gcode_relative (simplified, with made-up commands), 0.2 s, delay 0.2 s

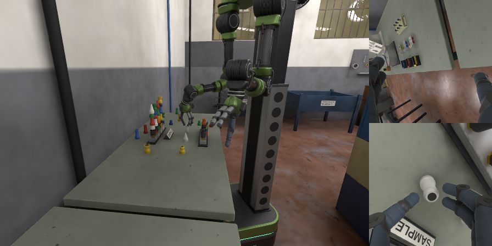R 375 -157 70, -9 12 -99, -56 82 15, 33, tips 0 -25 146, 12 26 147, -12 24 147. L 405 523 242, 52 49 -70, -52 -47 -72, 126, tips 0 75 145, 12 -74 147, -12 -74 147. Base. Camera 658 1074 462, -20 -93 -29, -98 21 0

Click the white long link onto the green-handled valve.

T1 G91 G1 X0.4 Y0.8 Z-9.5 A0.0 B0.0 C0.0 S17.1
T1 M100 (thumb) 0.0 3.2 0.0
T1 M100 (index) 0.0 -4.7 0.0
T1 M100 (middle) 0.0 -3.1 0.0
